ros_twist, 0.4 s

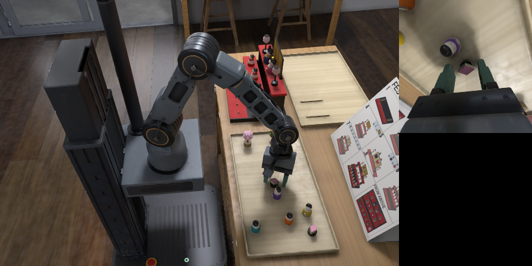R 412 -162 33, -10 -22 -97, -92 40 0, 48. Base. Camera 175 -831 962, 0 70 -72, 100 -6 -6

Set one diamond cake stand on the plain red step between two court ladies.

twist: {linear: {x: 0.000, y: -0.001, z: -0.013}, angular: {x: 0.00, y: 0.00, z: 0.00}}
gripper: {position: 0.025}
cmd_vel: {linear: {x: 0.000, y: 0.000}, angular: {z: 0.000}}
